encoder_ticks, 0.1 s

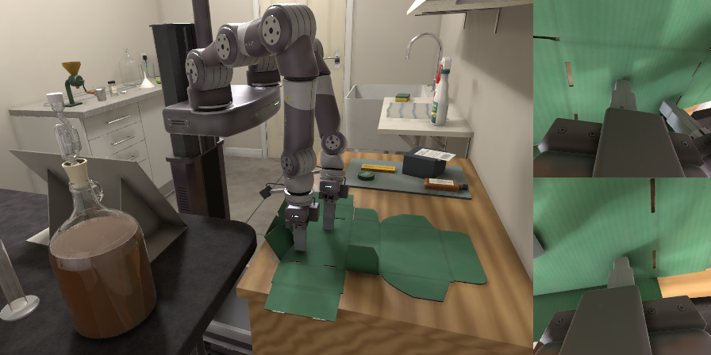R joints 27 68 -1 115 2 -3 -34, 356 -339 19, 1 0 -100, 10 -100 1, 0. L joints -44 69 24 59 51 19 0, 400 -223 16, 2 -37 -93, 5 -93 38, 0. Torso joints 784. Base. Camera 578 -1034 519, -37 84 -40, 92 38 -5
2352,2821,2042,3360,2070,2011,1658,0,1542,2830,2315,2717,2629,2262,2051,0,784,0,0,2048

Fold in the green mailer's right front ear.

2319,2827,2020,3320,2040,2066,1720,0,1541,2841,2312,2712,2625,2264,2056,0,783,0,0,2048
